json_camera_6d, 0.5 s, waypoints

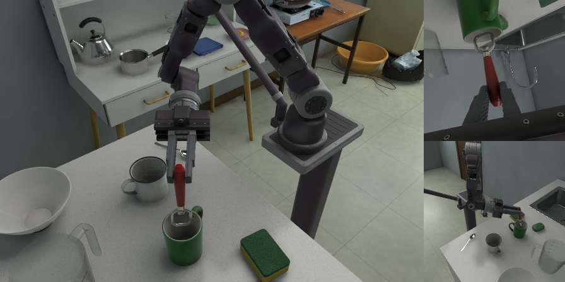R -60 63 645, -1 79 -61, 100 0 -1, 22. Camera 669, -1 -76 -65
{"arm": {"position": [-0.060, 0.063, 0.645], "rotation": [0.010, 0.611, 0.792, 1.000, -0.001, -0.012], "gripper": 0.022}}

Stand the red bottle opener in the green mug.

{"arm": {"position": [-0.059, 0.123, 0.697], "rotation": [0.010, 0.611, 0.792, 1.000, -0.001, -0.012], "gripper": 0.000}}
